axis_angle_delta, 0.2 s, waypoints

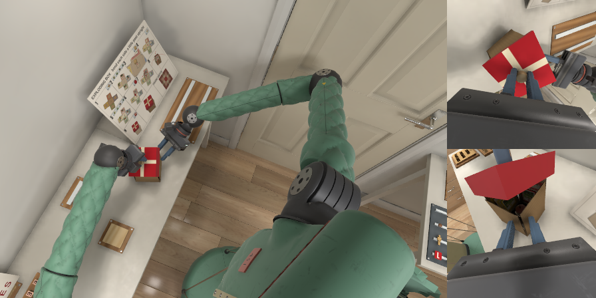R 593 -301 871, 26 78 -57, 95 -31 0, 30. L 619 -216 945, -14 -42 -90, -27 -85 44, 20. Base. Camera 270 60 2076, 9 -39 -92, -87 -48 12

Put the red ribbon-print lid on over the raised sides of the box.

right position: 0.0 0.1 0.0; rotation: -0.89 0.46 0.02 0.5; gripper: 2.7
left position: -0.2 -0.6 -0.3; rotation: 0.95 -0.30 0.00 5.0; gripper: 1.4
base: 0.0 0.0 0.0
